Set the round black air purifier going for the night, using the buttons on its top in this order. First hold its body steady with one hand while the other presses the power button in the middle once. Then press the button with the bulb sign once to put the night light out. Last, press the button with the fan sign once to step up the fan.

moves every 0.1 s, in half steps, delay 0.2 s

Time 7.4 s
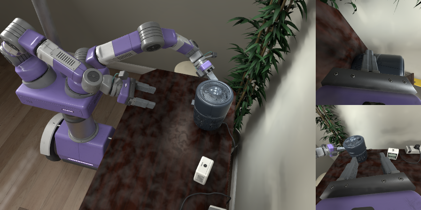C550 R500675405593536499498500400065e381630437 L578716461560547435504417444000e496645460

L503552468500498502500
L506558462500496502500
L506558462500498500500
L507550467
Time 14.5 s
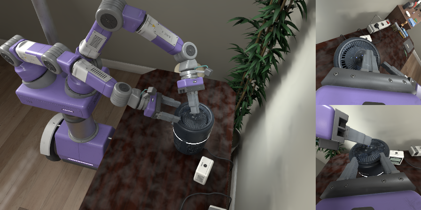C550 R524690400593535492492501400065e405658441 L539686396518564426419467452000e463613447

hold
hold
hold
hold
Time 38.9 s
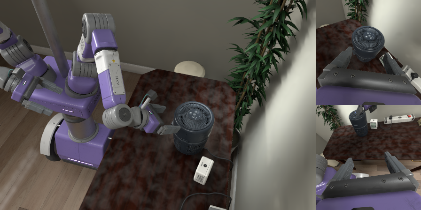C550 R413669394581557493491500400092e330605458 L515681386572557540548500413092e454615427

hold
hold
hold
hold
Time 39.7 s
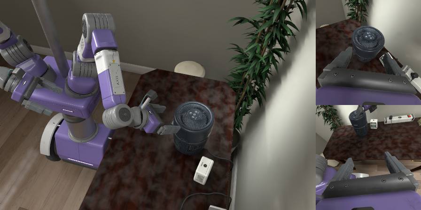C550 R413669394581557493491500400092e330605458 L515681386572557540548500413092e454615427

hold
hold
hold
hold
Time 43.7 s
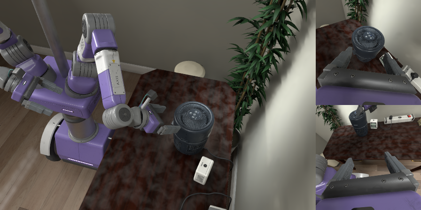C550 R413669394581557493491500400092e330605458 L515681386572557540548500413092e454615427

hold
hold
hold
hold
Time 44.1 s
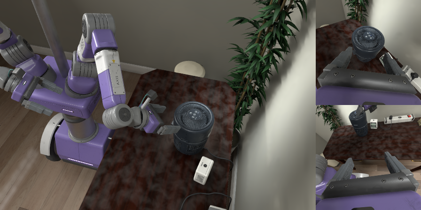C550 R413669394581557493491500400092e330605458 L515681386572557540548500413092e454615427

hold
hold
hold
hold
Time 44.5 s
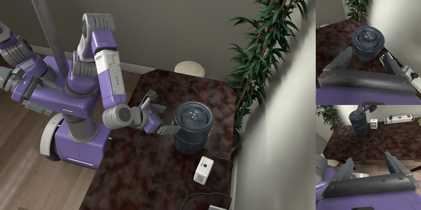C550 R413669394581557493491500400092e330605458 L515681386572557540548500413092e454615427

hold
hold
hold
hold
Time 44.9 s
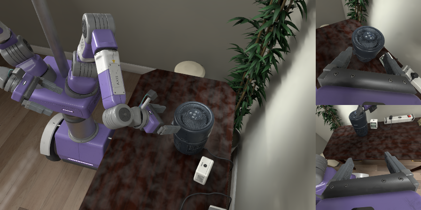C550 R413669394581557493491500400092e330605458 L515681386572557540548500413092e454615427

hold
hold
hold
hold
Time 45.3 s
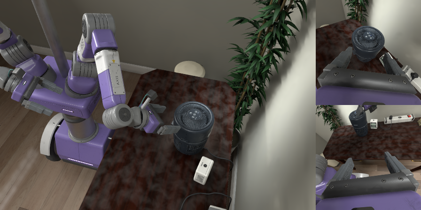C550 R413669394582557493491500400092e330605458 L515681386572557540548500413092e454615427

hold
hold
hold
hold
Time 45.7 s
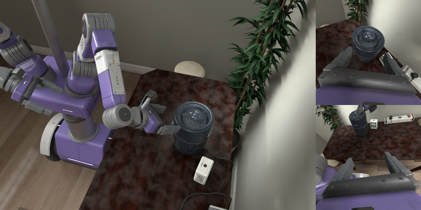C550 R413669394581557493491500400092e330605458 L515681386572557540548500413092e454615427

hold
hold
hold
hold
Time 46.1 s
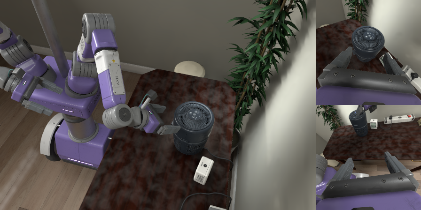C550 R413669394581557493491500400092e330605458 L515681386572557540548500413092e454615427

hold
hold
hold
hold
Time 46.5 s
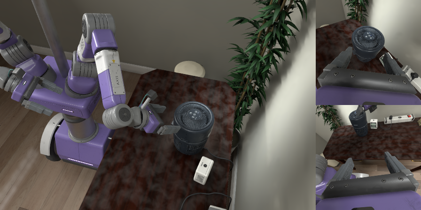C550 R413669394581557493491500400092e330605458 L515681386572557540548500413092e454615427

hold
hold
hold
hold
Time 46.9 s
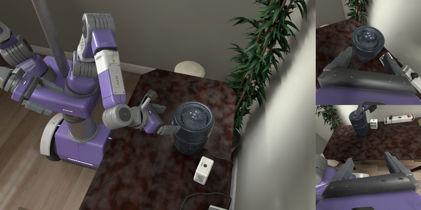C550 R413669394581557493491500400092e330605458 L515681386572557540548500413092e454615427

hold
hold
hold
hold
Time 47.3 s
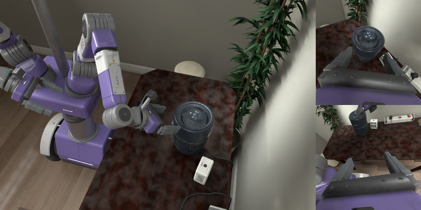C550 R413669394581557493491500400092e330605458 L515681386572557540548500413092e454615427

hold
hold
hold
hold
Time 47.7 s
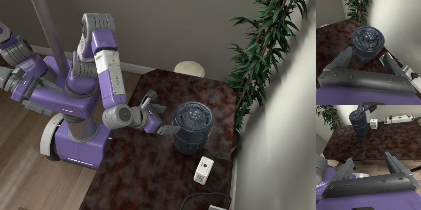C550 R413669394581557493491500400092e330605458 L515681386572557540548500413092e454615427

hold
hold
hold
hold
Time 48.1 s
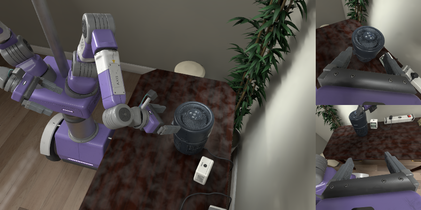C550 R413669394581557493491500400092e330605458 L515681386572557540548500413092e454615427

hold
hold
hold
hold
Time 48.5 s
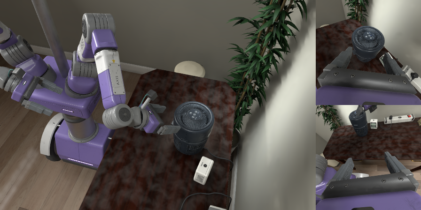C550 R413669394581557493491500400092e330605458 L515681386572557540548500413092e454615427

hold
hold
hold
hold
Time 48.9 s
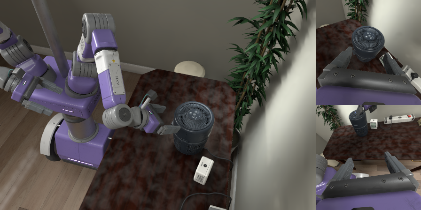C550 R413669394581557493491500400092e330605458 L515681386572557540548500413092e454615427

hold
hold
hold
hold
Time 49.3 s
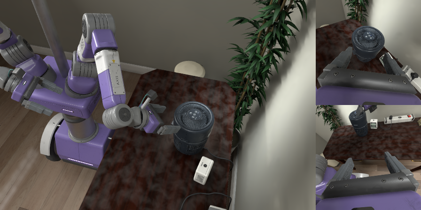C550 R413669394581557493491500400092e330605458 L515681386572557540548500413092e454615427

hold
hold
hold
hold
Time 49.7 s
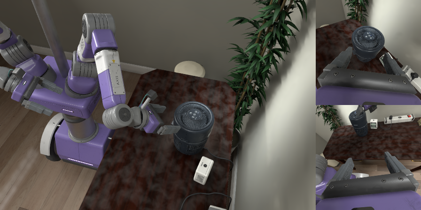C550 R413669394581557493491500400092e330605458 L515681386572557540548500413092e454615427

hold
hold
hold
hold
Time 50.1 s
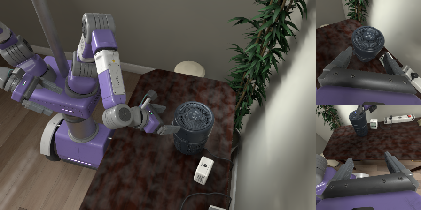C550 R413669394581557493491500400092e330605458 L515681386572557540548500413092e454615427

hold
hold
hold
hold
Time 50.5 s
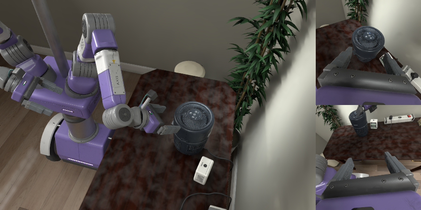C550 R413669394581557493491500400092e330605458 L515681386572557540548500413092e454615427

hold
hold
hold
hold
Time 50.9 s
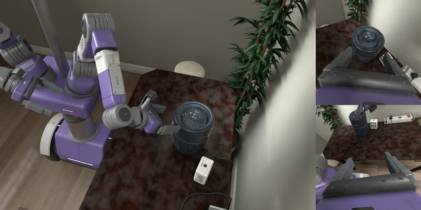C550 R413669394581557493491500400092e330605458 L515681386572557540548500413092e454615427

hold
hold
hold
hold
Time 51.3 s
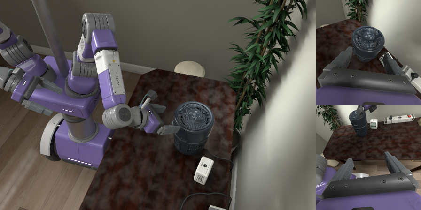C550 R413669394581557493491500400092e330605458 L515681386572557540548500413092e454615427

hold
hold
hold
hold
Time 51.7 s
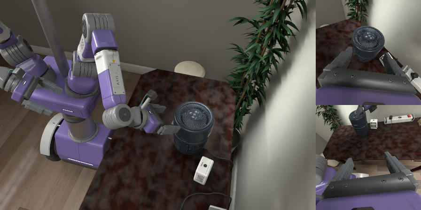C550 R413669394581557493491500400092e330605458 L515681386572557540548500413092e454615427

hold
hold
hold
hold
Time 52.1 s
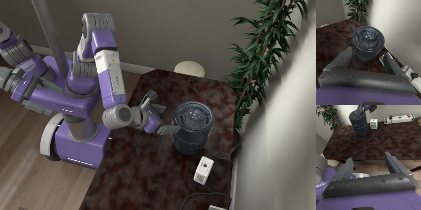C550 R413669394581557493491500400092e330605458 L515681386572557540548500413092e454615427

hold
hold
hold
hold
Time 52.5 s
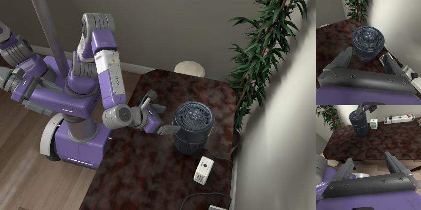C550 R413669394581557493491500400092e330605458 L515681386572557540548500413092e454615427

hold
hold
hold
hold
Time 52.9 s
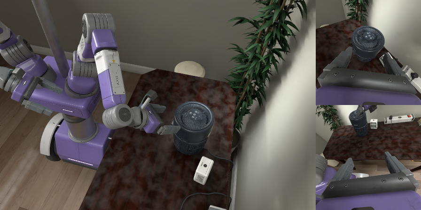C550 R413669394581557493491500400092e330605458 L515681386572557540548500413092e454615427

hold
hold
hold
hold
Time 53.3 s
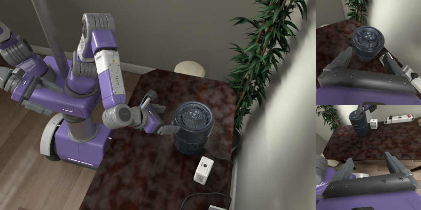C550 R413669394581557493491500400092e330605458 L515681386572557540548500413092e454615427

hold
hold
hold
hold
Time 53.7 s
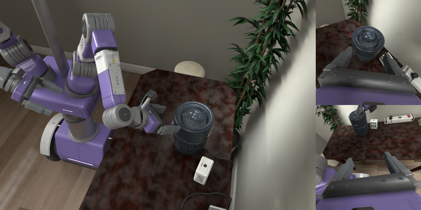C550 R413669394581557493491500400092e330605458 L515681386572557540548500413092e454615427

hold
hold
hold
hold
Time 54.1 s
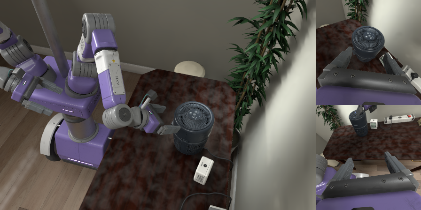C550 R413669394581557493491500400092e330605458 L515681386572557540548500413092e454615427

hold
hold
hold
hold
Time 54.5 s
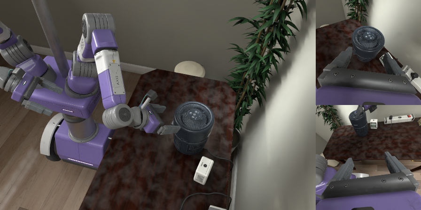C550 R413669394581557493491500400092e330605458 L515681386572557540548500413092e454615427

hold
hold
hold
L500528500
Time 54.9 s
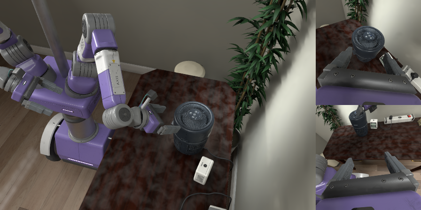C550 R413669394581557493491500400092e330605458 L515681386572557540548500413092e454615427

L500558498e514516479
L500584498
L502598500
R500500500 L504604500
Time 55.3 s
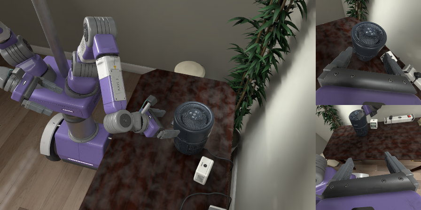C550 R413669394582557492491500400092e330605458 L515689385572557540549500413092e456616425

L506606503
L509604507
L515598509
L517590510
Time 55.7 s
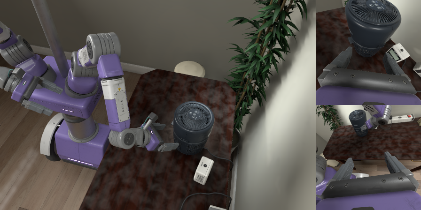C550 R413669394581557492491500400092e330605458 L516712386572557540549500413092e459625415

L521582512
L523566512
L525548514
L526528521500498502500
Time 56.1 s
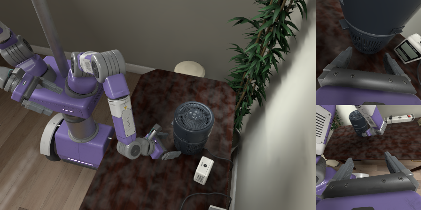C550 R413669394581557492491500400092e330605458 L520732388572557540549500413092e462636406

L530514527500496500500
L533506531500496500500
L536502542500494500500
L538500546500492500500
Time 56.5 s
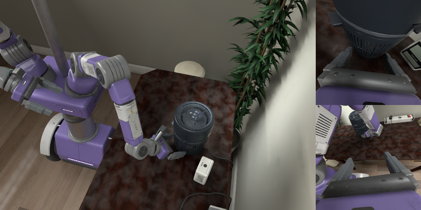C550 R413669394581557492491500400092e330605458 L526737392571558541550500413092e465641404

L538500546500492500500
L538500546500492500500
L538500548502492500500
L538500548502492500500e522504520
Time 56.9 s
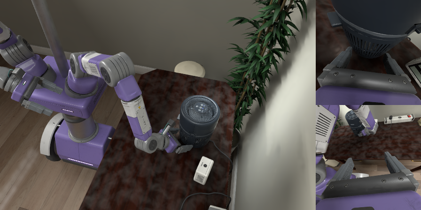C550 R413669394582557493491500400092e330605458 L534738401569558544554500416092e469641407

L540500548500492500500
L540500548500490500500
L538498548502490500500
L536498548502492500500
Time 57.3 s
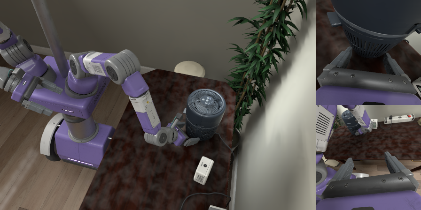C550 R413669394582557493491500400092e330606458 L542738410567558547558500418092e473641411

L536500546500492500500
L530500539
L523500528500494498500
L514498517
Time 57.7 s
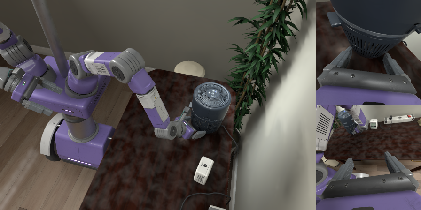C550 R413669394582557493491500400092e330605458 L550738419564558550562500421092e476642414

L505498509502498500500
hold
hold
hold
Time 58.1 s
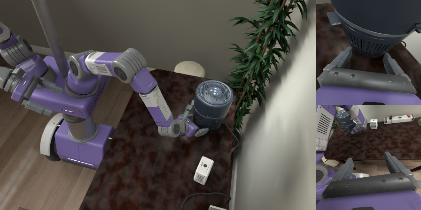C550 R413669394582557493491500400092e330605458 L552738421563558551563500422092e478643415

hold
hold
hold
hold
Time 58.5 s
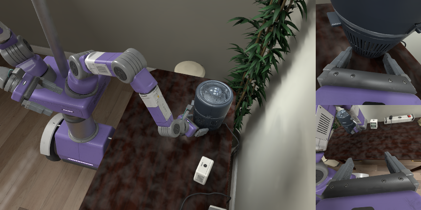C550 R413669394582557493491500400092e330605458 L552738421563558551563500422092e478643415

hold
hold
hold
L500498504
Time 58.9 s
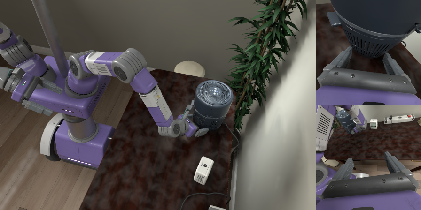C550 R413669394582557493491500400092e330605458 L552738421563558551563500422092e478643415

L490492495
L477486484
L463478468
L454470459
